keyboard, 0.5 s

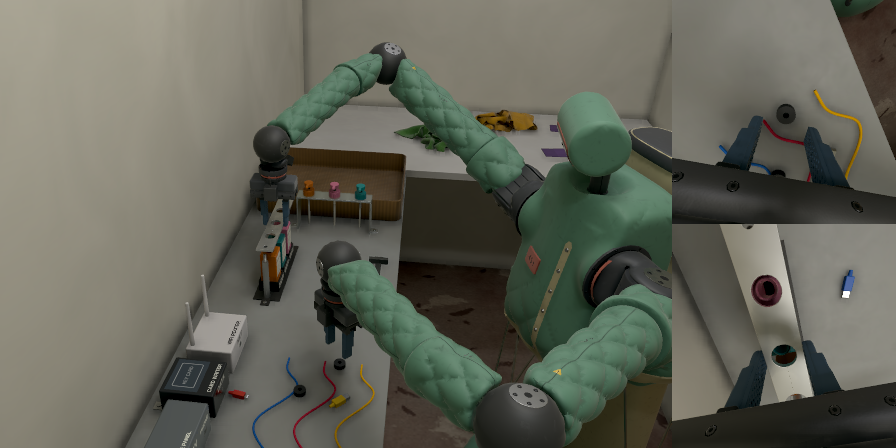R -150 789 1391, 0 100 0, 99 0 -13, 41. L 10 886 1027, 0 100 0, 61 0 -80, 47. Camera 948, 0 50 87, 100 0 0

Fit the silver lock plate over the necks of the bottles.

R> a2 f3 x40
